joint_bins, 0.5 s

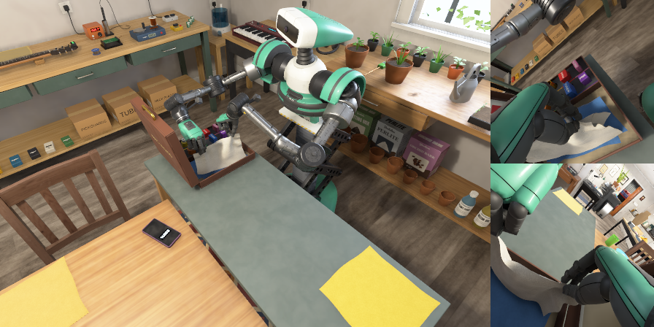R joints 73 33 -47 77 99 -82 -55, 571 -84 920, 0 18 -98, 1 98 18, 0, tips 16 39 125, 26 51 126, 6 52 127, -10 43 56, -22 42 51. L joints 72 16 -56 106 75 -88 -14, 410 -83 926, 0 8 -100, 1 100 8, 0, tips 14 -41 123, 23 -52 126, 6 -51 125, -10 -43 56, -22 -42 51. Torso joints 193. Base. Camera 996 783 1717, -44 -59 -68, -78 63 -4

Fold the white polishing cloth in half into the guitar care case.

131 112 131 128 129 137 139 0 128 128 128 128 128 128 128 128 128 128 128 128 128 128 128 133 148 141 142 145 109 125 0 128 128 128 128 128 128 128 128 128 128 128 128 128 128 128 128 128 128 128
